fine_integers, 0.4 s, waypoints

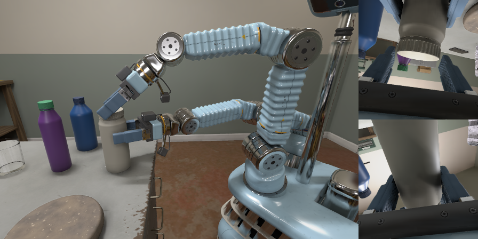R 276 643 111, 21 98 0, -98 21 0, 69. L 279 655 184, 35 69 -64, -90 44 -1, 77. Camera -192 785 312, 74 -58 -34, -62 -79 0
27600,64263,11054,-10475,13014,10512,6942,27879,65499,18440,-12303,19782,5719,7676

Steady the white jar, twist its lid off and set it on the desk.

27618,64277,11057,-10476,13032,10507,6100,28132,65376,18415,-6840,21716,3190,7676
